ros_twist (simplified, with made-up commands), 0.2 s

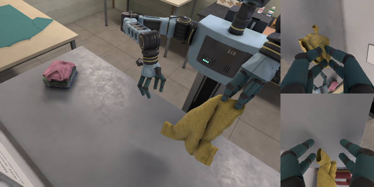R 418 -147 233, 13 32 -94, -98 20 -6, 55, tips 19 -36 131, 19 35 131, -19 36 131, -19 -35 131. L 470 133 445, 46 -8 -89, 85 -24 46, 0, tips 19 -1 128, 19 -10 133, -19 -5 132, -19 9 131. Base. Camera 883 108 787, -56 -38 -74, -64 77 9

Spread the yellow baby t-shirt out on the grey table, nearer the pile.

right_twist: {linear: {x: 0.010, y: 0.017, z: 0.005}, angular: {x: 0.22, y: -0.07, z: -0.09}}
right_gripper: {position: 0.056}
right_thumb: {thumb_x: 0.000, thumb_y: 0.000, thumb_z: 0.000}
right_index: {index_x: 0.000, index_y: 0.000, index_z: 0.000}
right_middle: {middle_x: 0.000, middle_y: 0.000, middle_z: 0.000}
right_ring: {ring_x: 0.000, ring_y: 0.000, ring_z: 0.000}
left_twist: {linear: {x: 0.023, y: 0.001, z: -0.016}, angular: {x: -0.23, y: 0.21, z: 0.52}}
left_gripper: {position: 0.000}
left_thumb: {thumb_x: 0.000, thumb_y: 0.000, thumb_z: 0.000}
left_index: {index_x: 0.000, index_y: 0.000, index_z: 0.000}
left_middle: {middle_x: 0.000, middle_y: 0.000, middle_z: 0.000}
left_ring: {ring_x: 0.000, ring_y: 0.000, ring_z: 0.000}
cmd_vel: {linear: {x: 0.000, y: 0.000}, angular: {z: 0.00}}
